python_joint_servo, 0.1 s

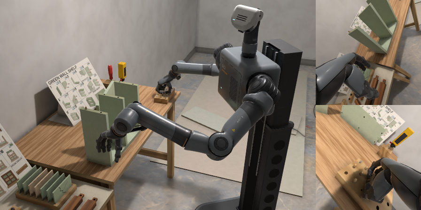R joints -34 41 37 90 66 -50 -23, 257 -703 36, 0 0 -100, 94 -33 0, 7, tips 18 30 108, 25 63 109, 6 44 75, -13 40 67. L joints 49 35 -28 82 65 -75 -38, 694 146 235, 18 11 -98, -37 93 3, 70, tips 17 -3 124, 27 -90 125, 6 -90 125, -16 -90 121. Torso joints 681. Base. Camera 764 1305 1092, -20 -85 -48, -97 23 -1
right.servo_j([-0.600, 0.711, 0.638, 1.574, 1.152, -0.874, -0.394])
right.gripper.move(0.007)
right.move_thumb(0.018, 0.030, 0.108)
right.move_index(0.025, 0.063, 0.109)
right.move_middle(0.006, 0.044, 0.075)
right.move_ring(-0.013, 0.040, 0.067)
left.servo_j([0.863, 0.616, -0.481, 1.434, 1.138, -1.317, -0.663])
left.gripper.move(0.070)
left.move_thumb(0.017, -0.003, 0.124)
left.move_index(0.027, -0.090, 0.125)
left.move_middle(0.006, -0.090, 0.125)
left.move_ring(-0.016, -0.090, 0.121)
torso.move(0.681)
base.move(0.000, 0.000, 0.000)

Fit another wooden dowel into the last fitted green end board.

right.servo_j([-0.601, 0.711, 0.638, 1.575, 1.152, -0.874, -0.394])
right.gripper.move(0.003)
right.move_thumb(0.018, 0.032, 0.108)
right.move_index(0.025, 0.058, 0.109)
right.move_middle(0.006, 0.044, 0.074)
left.move_index(0.028, -0.090, 0.125)
left.move_middle(0.006, -0.091, 0.125)
left.move_ring(-0.017, -0.090, 0.121)
